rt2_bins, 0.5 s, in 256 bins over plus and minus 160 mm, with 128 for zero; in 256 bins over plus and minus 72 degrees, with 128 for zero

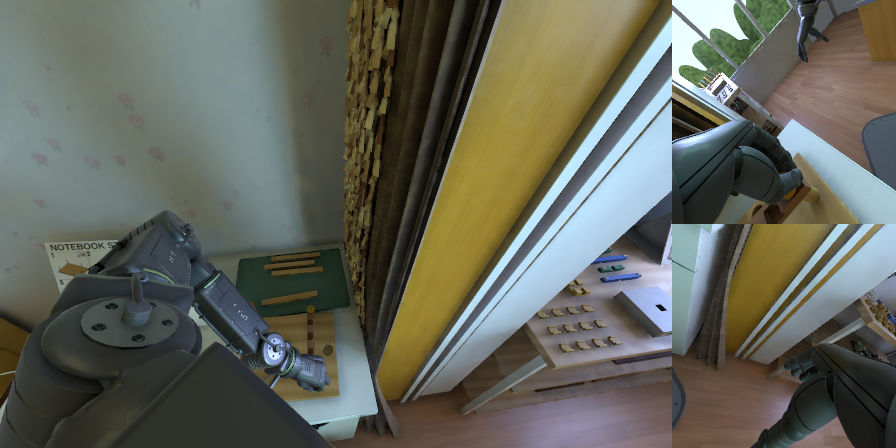R 222 -260 735, -9 -3 -100, 95 29 -10, 81, tips 13 -10 103, 18 89 104, 3 90 105, -11 90 102, -24 88 86. L 240 204 837, 0 0 -100, -51 86 0, 0, tips 20 -33 102, 19 -44 103, 6 -49 105, -8 -34 49, -18 -35 44. Base. Head 35 45. Camera 117 47 1598, 58 41 -70, 58 -81 0

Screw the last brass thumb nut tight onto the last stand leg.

0 128 128 128 128 128 128 0 128 128 128 128 128 128 128 128 128 128 128 128 128 128 128 128 128 128 128 128 43 246 127 136 131 129 126 129 128 125 129 128 128 130 128 128 129 128 128 128 128 128
